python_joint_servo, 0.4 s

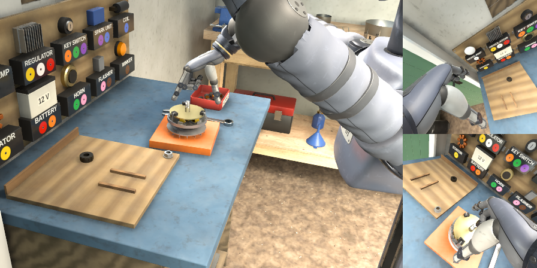R joints 98 61 -88 125 72 -62 63, 493 -150 134, 0 24 -97, 98 21 5, 73, tips 15 -13 123, 15 106 124, 6 44 75, -10 41 68, -22 39 64. L joints 125 20 -75 65 -100 104 -133, 579 119 443, 0 0 -100, -100 -9 0, 96, tips 15 12 123, 21 -106 124, 4 -106 125, -13 -107 122, -28 -104 102. Torso joints 601. Base. Camera 331 877 570, 12 -88 -46, -98 -17 6
right.servo_j([1.708, 1.061, -1.538, 2.188, 1.248, -1.086, 1.096])
right.gripper.move(0.073)
right.move_thumb(0.015, -0.013, 0.123)
right.move_index(0.015, 0.106, 0.124)
right.move_middle(0.006, 0.044, 0.075)
right.move_ring(-0.010, 0.041, 0.068)
right.move_little(-0.022, 0.039, 0.064)
left.servo_j([2.189, 0.351, -1.315, 1.129, -1.738, 1.820, -2.317])
left.gripper.move(0.096)
left.move_thumb(0.015, 0.012, 0.123)
left.move_index(0.021, -0.106, 0.124)
left.move_middle(0.004, -0.106, 0.125)
left.move_ring(-0.013, -0.107, 0.122)
left.move_little(-0.028, -0.104, 0.102)
torso.move(0.601)
base.move(0.000, 0.000, 0.000)

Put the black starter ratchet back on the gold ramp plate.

right.servo_j([1.695, 0.970, -1.545, 2.116, 1.214, -1.096, 1.111])
right.gripper.move(0.048)
right.move_thumb(0.015, 0.005, 0.125)
right.move_index(0.015, 0.092, 0.125)
right.move_ring(-0.009, 0.041, 0.066)
right.move_little(-0.021, 0.039, 0.059)
left.servo_j([2.187, 0.352, -1.315, 1.127, -1.739, 1.818, -2.319])
